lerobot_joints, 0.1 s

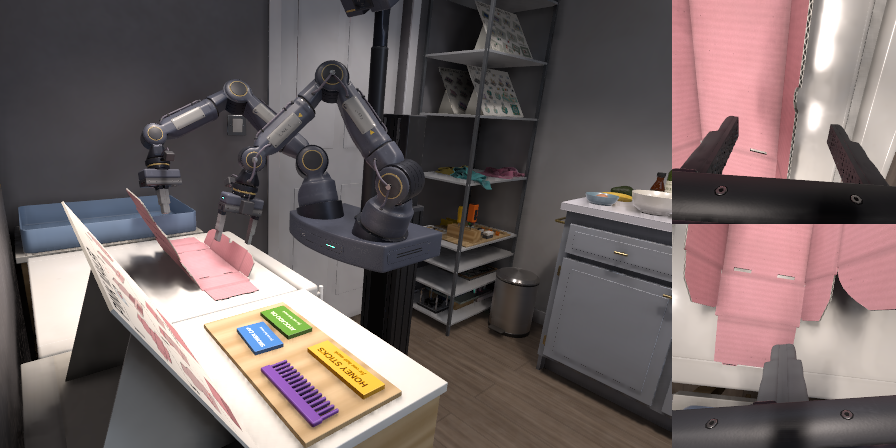R joints 32 39 24 79 -15 65 -108, 527 -307 961, 2 36 -93, 98 17 8, 0. L joints -73 60 -45 103 26 33 -73, 424 -67 920, 25 -1 -97, -97 5 -25, 80. Torso joints 545. Base. Camera 906 921 1271, -63 -73 -27, -77 64 5
{"right_j1.pos": 32.5, "right_j2.pos": 39.0, "right_j3.pos": 23.9, "right_j4.pos": 78.8, "right_j5.pos": -15.3, "right_j6.pos": 64.6, "right_j7.pos": -107.9, "right_grip.pos": 0, "left_j1.pos": -72.8, "left_j2.pos": 60.2, "left_j3.pos": -44.9, "left_j4.pos": 102.5, "left_j5.pos": 26.1, "left_j6.pos": 32.6, "left_j7.pos": -72.9, "left_grip.pos": 73, "t1.pos": 545.0, "forward.pos": 0.0, "left.pos": 0.0, "turn_left.pos": 0.0}

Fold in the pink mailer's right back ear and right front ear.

{"right_j1.pos": 33.1, "right_j2.pos": 42.6, "right_j3.pos": 23.6, "right_j4.pos": 79.2, "right_j5.pos": -18.6, "right_j6.pos": 60.8, "right_j7.pos": -113.1, "right_grip.pos": 36, "left_j1.pos": -69.6, "left_j2.pos": 63.9, "left_j3.pos": -42.3, "left_j4.pos": 101.6, "left_j5.pos": 28.6, "left_j6.pos": 28.6, "left_j7.pos": -75.0, "left_grip.pos": 36, "t1.pos": 545.3, "forward.pos": 0.1, "left.pos": -0.1, "turn_left.pos": 0.0}
